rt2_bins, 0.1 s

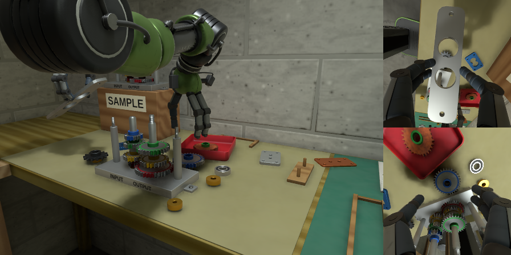R 536 -112 109, -1 0 -100, -31 -95 1, 92, tips 0 -55 146, 12 54 147, -12 54 147. L 432 176 189, -2 -4 -100, 98 17 -3, 47, tips 0 32 145, 12 -30 146, -12 -35 146. Base. Camera -14 -484 286, 81 53 -26, 54 -84 -2

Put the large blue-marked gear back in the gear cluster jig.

0 128 128 121 128 128 128 61 128 128 128 128 128 128 128 128 128 128 128 128 128 128 128 191 128 128 128 128 128 128 128 128 128 128 128 128
